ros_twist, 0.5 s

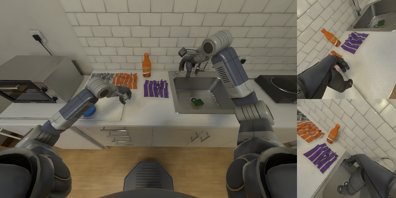R 583 -207 1182, -1 0 -100, 99 12 -1, 70, tips 15 4 124, 24 87 126, 6 90 125, -10 40 66, -22 39 60. L 493 141 1043, 0 0 -100, -91 42 0, 30, tips 15 -25 124, 24 -70 125, 6 -70 125, -10 -40 66, -21 -39 59. Base. Head 0 52. Camera 109 0 1540, 62 0 -78, 0 -100 0

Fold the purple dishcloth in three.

right_twist: {linear: {x: 0.024, y: 0.033, z: -0.122}, angular: {x: 0.01, y: -0.01, z: 0.53}}
right_gripper: {position: 0.033}
right_thumb: {thumb_x: 0.000, thumb_y: 0.031, thumb_z: 0.000}
right_index: {index_x: 0.001, index_y: -0.023, index_z: 0.000}
right_middle: {middle_x: 0.000, middle_y: -0.023, middle_z: 0.000}
right_ring: {ring_x: 0.000, ring_y: 0.000, ring_z: 0.000}
right_little: {little_x: 0.000, little_y: 0.000, little_z: 0.000}
left_twist: {linear: {x: 0.087, y: -0.069, z: -0.036}, angular: {x: -0.01, y: 0.00, z: -0.31}}
left_gripper: {position: 0.030}
left_thumb: {thumb_x: -0.003, thumb_y: 0.017, thumb_z: 0.004}
left_index: {index_x: 0.001, index_y: -0.006, index_z: 0.003}
left_middle: {middle_x: 0.000, middle_y: -0.006, middle_z: 0.003}
left_ring: {ring_x: 0.000, ring_y: 0.000, ring_z: 0.003}
left_little: {little_x: -0.001, little_y: 0.000, little_z: 0.003}
cmd_vel: {linear: {x: 0.000, y: 0.000}, angular: {z: 0.000}}
head: {pan: 0.00, tilt: 0.00}
